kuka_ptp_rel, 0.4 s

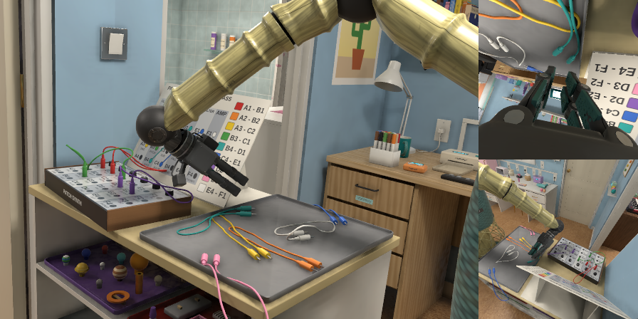R joints 123 -7 29 80 127 99 158, 760 -81 907, -26 -78 -57, 95 -32 1, 22. Torso joints 535. Base. Camera -20 678 1217, 69 -68 -23, -69 -72 8

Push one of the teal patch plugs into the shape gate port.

PTP_REL {A1 -2.23, A2 -1.25, A3 -2.98, A4 -2.38, A5 4.35, A6 1.54, A7 2.38}
